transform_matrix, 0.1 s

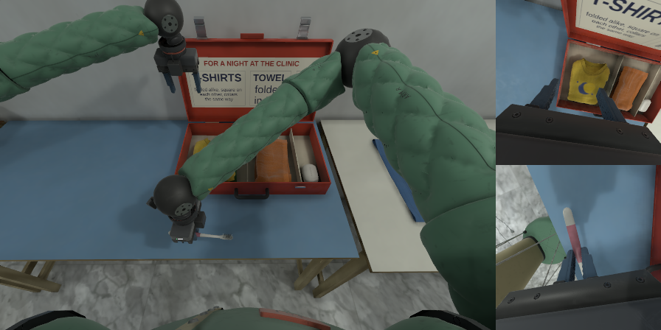R 386 158 81, 0 0 -100, 100 -8 0, 13. L 773 202 309, 14 0 -99, 0 -100 0, 72. Base. Head 0 50. Camera 141 5 687, 64 0 -77, 0 -100 0
right matrix: 0.077 0.997 0.001 0.386 0.997 -0.077 0.002 0.158 0.002 0.001 -1.000 0.081; gripper: 0.013
left matrix: 0.990 0.001 0.139 0.773 0.001 -1.000 -0.003 0.202 0.139 0.003 -0.990 0.309; gripper: 0.072
base: 0.000 0.000 0.000
head: -0.001 0.871

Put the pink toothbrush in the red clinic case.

right matrix: 0.129 0.992 0.001 0.397 0.992 -0.129 -0.003 0.145 -0.003 0.002 -1.000 0.102; gripper: 0.010
left matrix: 0.990 0.001 0.139 0.773 0.001 -1.000 -0.002 0.203 0.139 0.003 -0.990 0.309
